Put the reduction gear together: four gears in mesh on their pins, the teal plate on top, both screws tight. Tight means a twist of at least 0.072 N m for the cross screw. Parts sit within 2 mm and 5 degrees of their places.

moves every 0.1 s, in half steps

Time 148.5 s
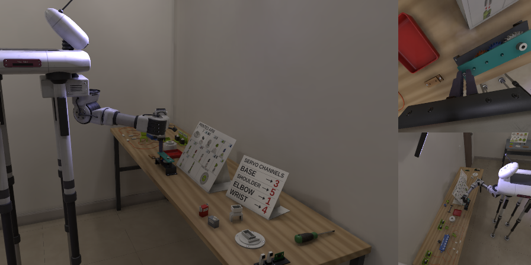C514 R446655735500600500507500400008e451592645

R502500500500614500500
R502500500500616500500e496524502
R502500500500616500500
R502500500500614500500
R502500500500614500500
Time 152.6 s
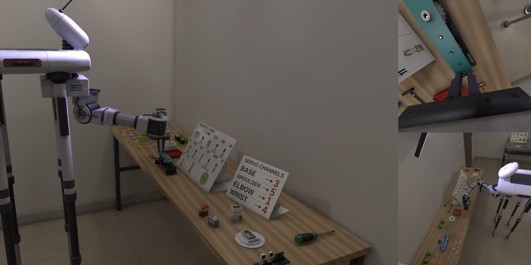C514 R446655735501600500403501474014e451592645

R500500500500388500500e502486500
R500500500500388500500
R500500500500386500500
R500498500500386500500e500492504
R500500500500388500500
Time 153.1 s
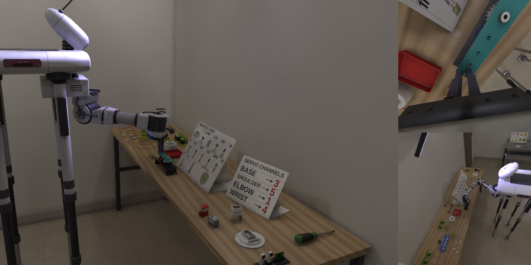C514 R446655735500600501476501403014e451588645

R500500500500388500500
R500500500498386500500
R500500500498386500500
R500500500500396500486e500496502
R500500500500436500500
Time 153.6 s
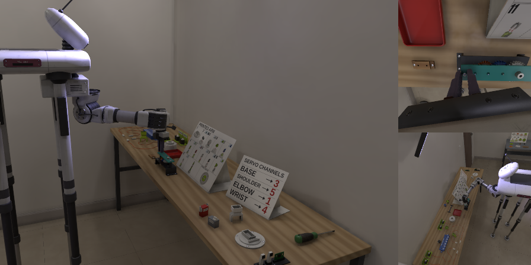C514 R446655735500600500568500427014e451585646

R500500500500476500500
hold
hold
hold
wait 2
R500500500500548500500
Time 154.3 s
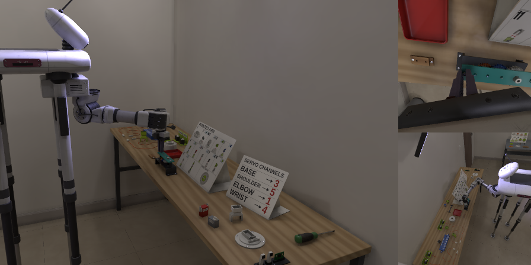C514 R446655735500600500569500427008e451585646

R500500500500596500500
R500500500500614500500
R500500500500614500500
R500500500500614500500e498520498
R500500500502614500500
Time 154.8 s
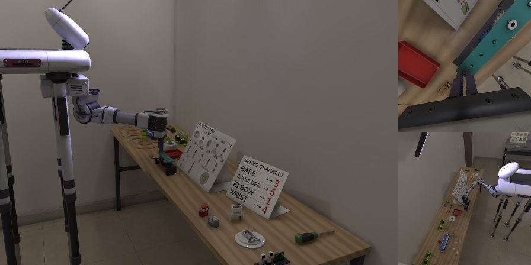C514 R446655735500600500469500405008e451588646

R500500500502614500500
R500500500500614500500
R500500500500614500500
R500500500500614500500
R500500500500614500500e498520500
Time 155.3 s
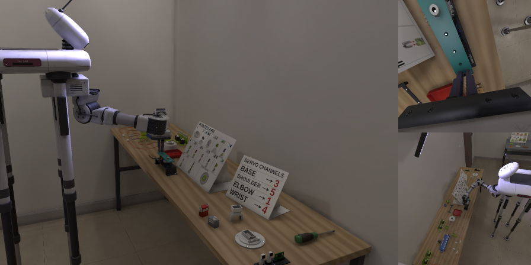C514 R446655735500600500402500482008e451592645

R500500500500614500500
R500500500500614500500
R500500500500614500500
R502500500500614500500e496524500
R502500500500614500500
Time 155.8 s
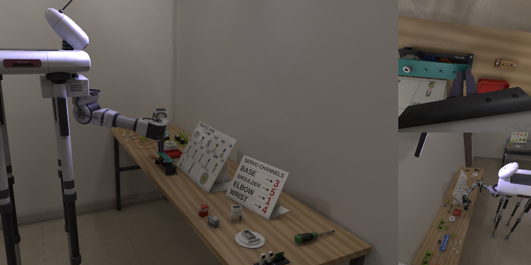C514 R446655735500600500438500578008e450597645

R500500500500616500500
R500500500500616500500
R500500500500614500500e494526501
R502500500500614500500
R500500500500614500500
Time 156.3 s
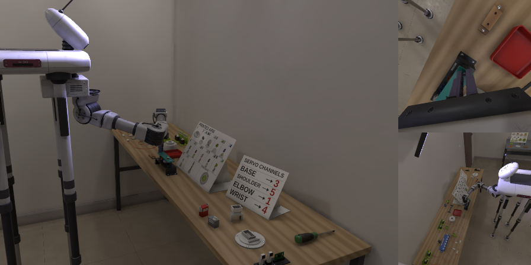C514 R446655735500600500540500592008e448604645

R500500500500614500500
R500500500500614500500e491532505
R500500500500606500514
R500500500500566500506
hold
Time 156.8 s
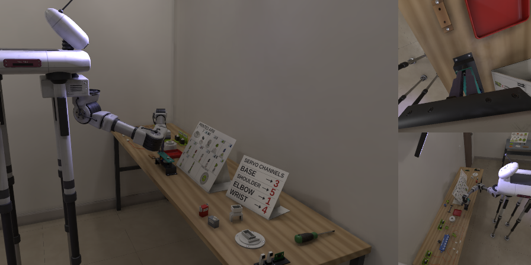C514 R446655735500600500595500532008e446611646

R500500500500504500500
hold
hold
R500500500
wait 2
R500500500500452500500
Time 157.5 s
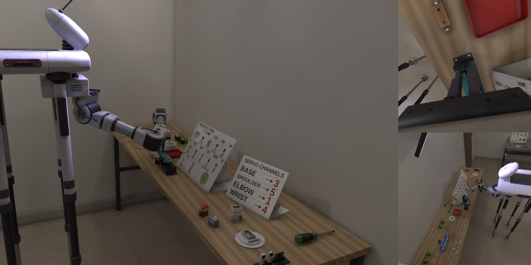C514 R446655735500600500593500536014e446611646

R500500500500402500500
R500498500500386500500
R500500500500386500500e506478499
R500500500500386500500
R500500500500386500500
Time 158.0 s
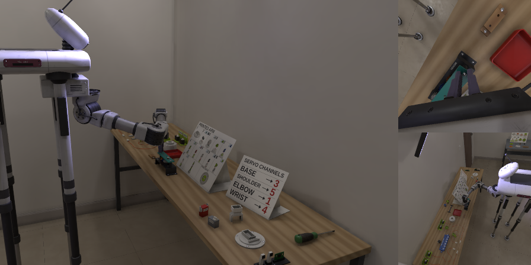C514 R446655735500600500524500597014e448603645

R500500500500386500500
R500500500500386500500
R500500500500386500500e504480500
R500500500500386500500
R500500500500386500500
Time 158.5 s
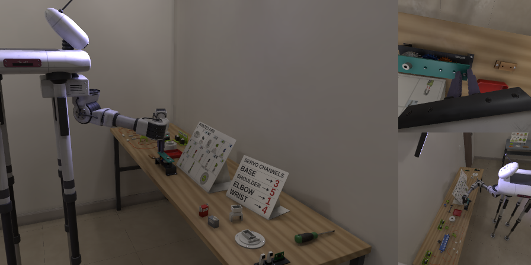C514 R446655735500600500419500559014e450597645

R500500500500386500500
R500500500500386500500e502488500
R500498500500386500500
R500500500500386500500
R500500500500386500500
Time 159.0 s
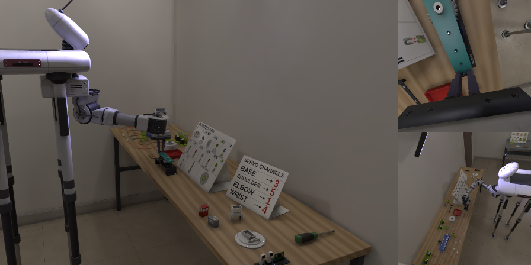C514 R446655735501600500410501456014e451591645

R500500500500386500500e502486496
R500500500500386500500
R500500498500386500500
R500500500500386500500e500492502
R500500500500386500500
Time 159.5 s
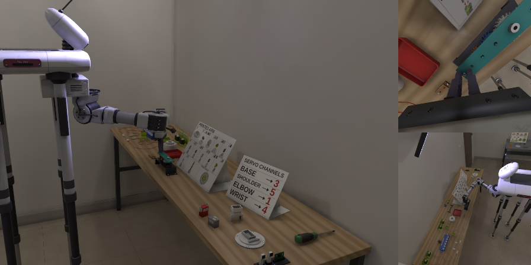C514 R446655735501600501496501400014e451588645

R500500500498384500500
R500500500498384500500
R500500500500394500486e500496502
R500500500500434500500
hold
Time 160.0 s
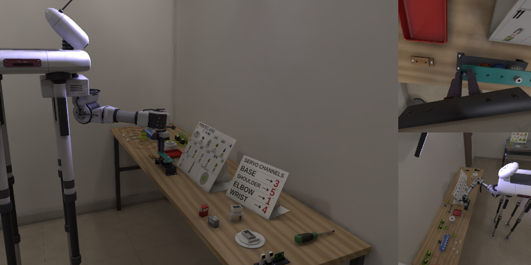C514 R446655735500600500572500430014e451585646

hold
R500500500500500500500
hold
hold
hold
R500500500500548500500
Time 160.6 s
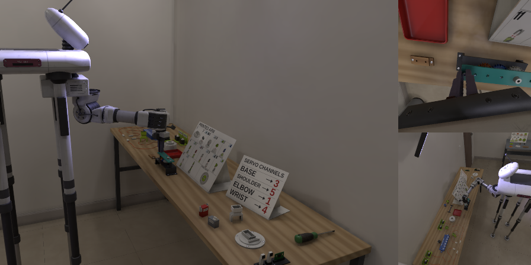C514 R446655735500600500572500431008e451585646

R500500500500596500500
R500500500500612500500
R500500500500614500500
R500500500502614500500
R500500500502614500500e498520496
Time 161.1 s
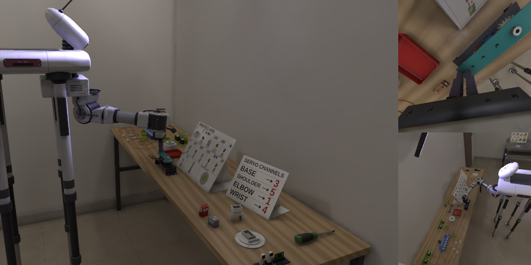C514 R446655735500600500480500402008e451587646

R500500500500614500500
R500500500500614500500
R500500500500614500500
R500500500502614500500
R500500500502614500500e497520494
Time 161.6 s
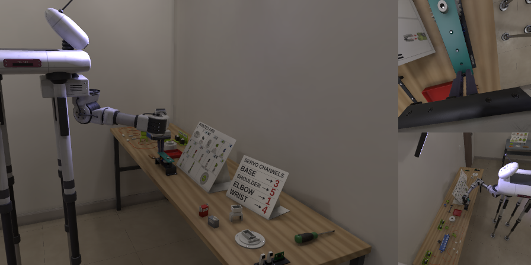C514 R446655735500600500404500471008e451591645

R500500500500614500500
R500500500500614500500
R500500500500616500500e496524498
R500500500500616500500
R502500500500614500500
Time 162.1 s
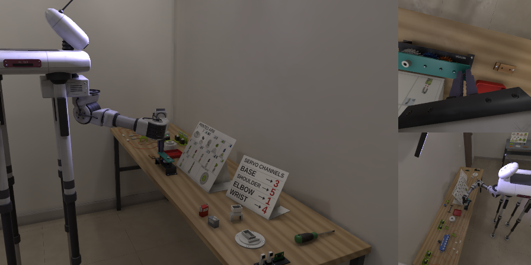C514 R446655735500600500430500571008e450597645

R502500500500614500500
R502500500500614500500
R500500500500614500500e494528501
R500500500500614500500
R502500500500614500500
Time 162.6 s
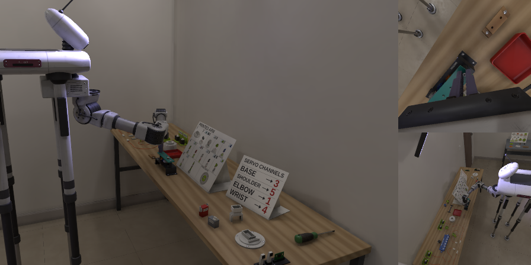C514 R446656735500600500530500596008e449603645

R502500500500614500500
R502500500500614500500e490532503
R500500500500606500514
R500500500500566500506
R500500500500524500500
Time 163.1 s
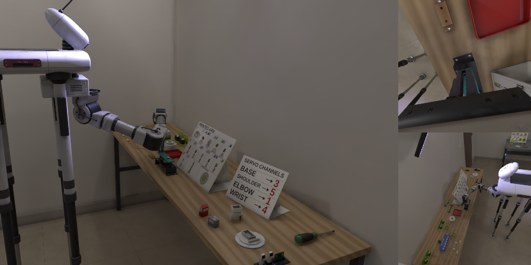C514 R446656735500600500594500534008e447610646

hold
hold
hold
hold
hold
R500500500500452500500
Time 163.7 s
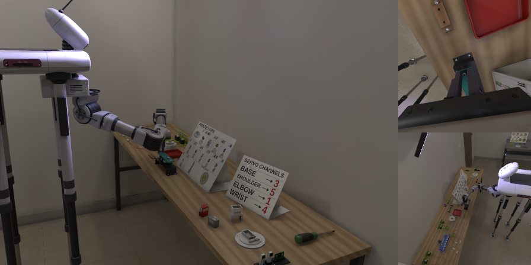C514 R446656735500600500593500536014e446610646

R500500500500404500500
R500500500500388500500
R500500500500386500500e507474495
R500500500500386500500
R500500500500386500500
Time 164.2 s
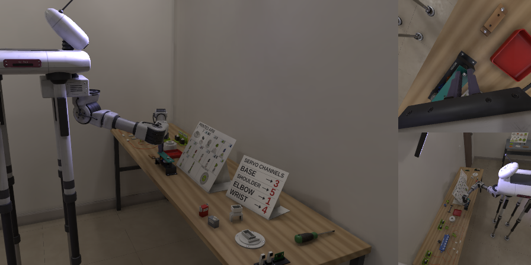C514 R446656735500600500525500597014e449603645

R500498500500386500500
R500500500500386500500e504482498
R500500500500386500500
R500500500500386500500
R500500500500386500500
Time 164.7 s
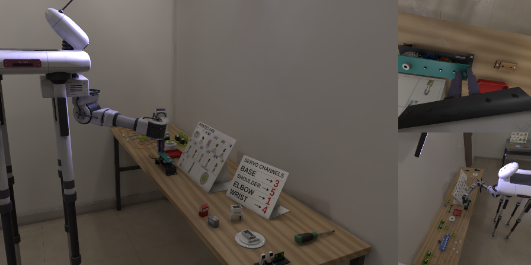C514 R446656735500600499419501559014e450596645

R500500500500386500500e502486500
R500500500500386500500
R500500500500386500500
R500500500500386500500
R500500498500386500500
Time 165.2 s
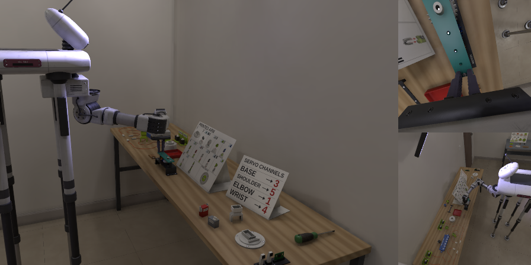C514 R446656735501600500410501456014e451591645

R500500500500386502500e502490496
R500500500500386500500
R500498500500386500500
R500498500500386500500
R500500500500386500500e500492502
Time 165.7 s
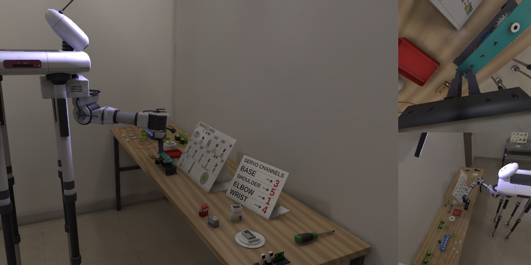C514 R446655735500600501485501401014e451587645

R500500500500386500500
R500502500500386500500
R500500500500394500486
R500500500498434500500
R502500500500476500500
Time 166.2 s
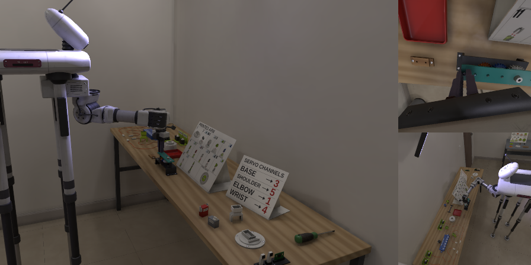C514 R446655735500600500570500429009e451584646

R502500500500496500500
hold
hold
R502500500500548500500e500508496
R502500500500596500500
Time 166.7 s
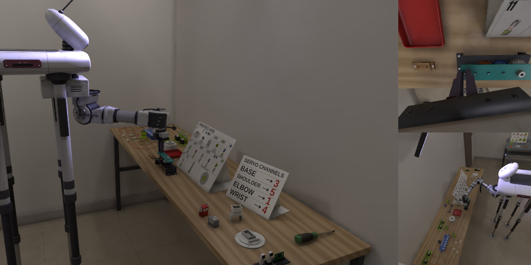C514 R446655735500600500553501415008e451585646

R502500500500614500500e498518500
R502500500500616498500
R502500500500616498500
R502500500500614500500
R502500500500614500500
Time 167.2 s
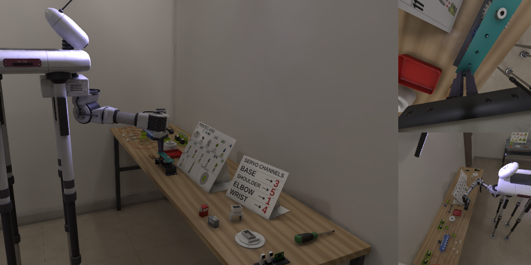C514 R446656735500600500450500413008e451588645

R502500500500616500500e498520500
R502500500500616500500
R502500500500616500500
R502500500500614498500
R502500500500614498500
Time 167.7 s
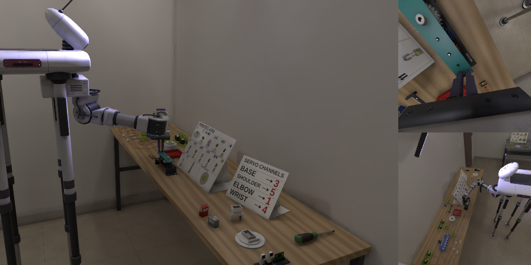C514 R446656735500600500400500504008e451592645

R502500500500614500500e496524500
R502500500500614500500
R500500500500614500500
R500500500500614500500
R500500500500614500500
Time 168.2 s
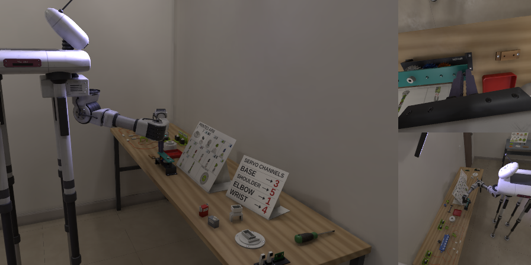C514 R446656735500600500456500590008e450598645

R500500500500614500500e496524498
R500500500500614500500
R500500500500614500500
R500500500500614500500e492530503
R500500500500614500500
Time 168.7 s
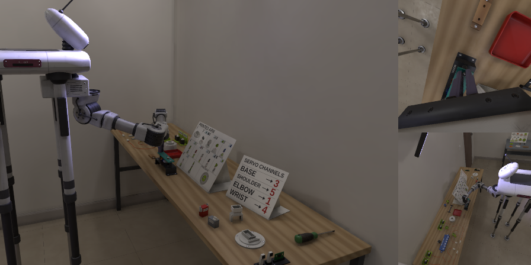C514 R446656735500600500559500581008e448604645

R500500500500614500500
R500500500500606500514
R500500500500566500506
R500500500500524500500
hold
